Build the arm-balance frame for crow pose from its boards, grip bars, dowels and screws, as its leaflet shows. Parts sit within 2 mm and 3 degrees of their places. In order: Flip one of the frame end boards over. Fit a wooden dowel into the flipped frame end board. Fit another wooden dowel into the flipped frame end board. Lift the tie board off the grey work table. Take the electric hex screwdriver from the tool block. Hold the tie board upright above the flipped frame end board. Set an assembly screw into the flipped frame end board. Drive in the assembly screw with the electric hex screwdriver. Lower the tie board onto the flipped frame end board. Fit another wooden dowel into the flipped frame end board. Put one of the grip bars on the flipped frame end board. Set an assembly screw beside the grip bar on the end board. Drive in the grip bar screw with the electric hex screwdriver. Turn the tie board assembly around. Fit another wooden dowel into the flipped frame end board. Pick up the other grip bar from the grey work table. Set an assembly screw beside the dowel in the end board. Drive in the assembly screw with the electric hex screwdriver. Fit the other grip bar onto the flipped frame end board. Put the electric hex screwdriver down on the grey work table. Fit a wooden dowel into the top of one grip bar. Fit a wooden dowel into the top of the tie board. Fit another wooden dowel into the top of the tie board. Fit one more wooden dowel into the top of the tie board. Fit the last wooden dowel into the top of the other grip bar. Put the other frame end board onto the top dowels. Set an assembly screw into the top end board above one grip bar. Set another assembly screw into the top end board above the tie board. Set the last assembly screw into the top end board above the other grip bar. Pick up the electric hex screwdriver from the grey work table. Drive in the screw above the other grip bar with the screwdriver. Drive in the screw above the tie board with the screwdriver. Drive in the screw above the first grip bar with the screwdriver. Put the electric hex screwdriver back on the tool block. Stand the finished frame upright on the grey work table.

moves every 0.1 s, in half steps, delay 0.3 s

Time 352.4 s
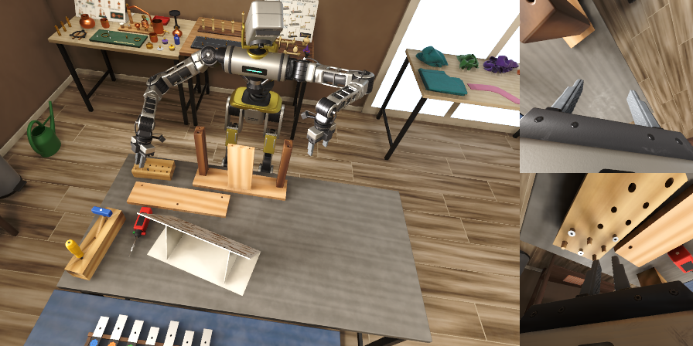C551 R379771470472591469574500432020e391723559 L579724461508600498582495557076e622675515

L557592481503522506500
L551586484503520506500
L531552489500512504500
L512516497
hold
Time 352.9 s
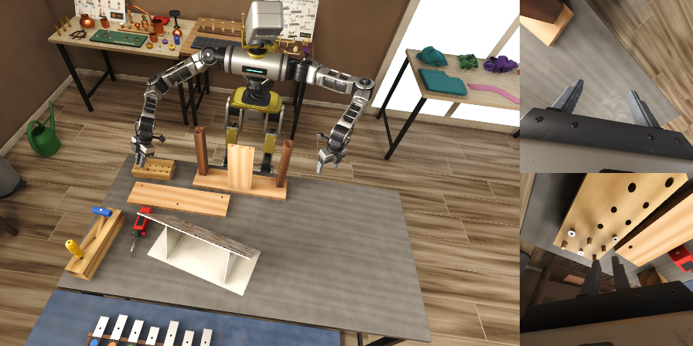C551 R379771470471591469574500432020e391723560 L594750455501600500592499539076e627685518

hold
hold
hold
hold
R500502500
R500504502
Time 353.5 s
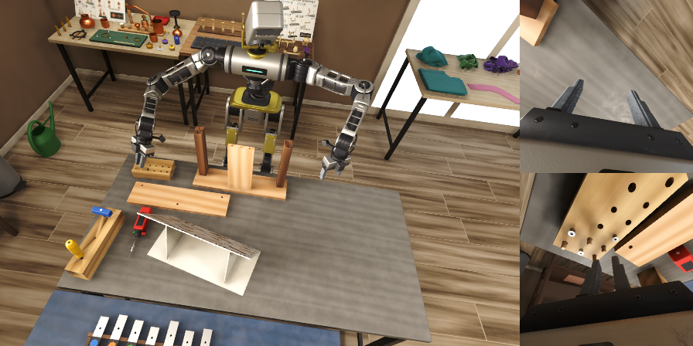C551 R379771470471591469574500432020e391723560 L598757454500600500594500534076e627687519

hold
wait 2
R498514500
R498526500
R500530500
R500526500498500500500
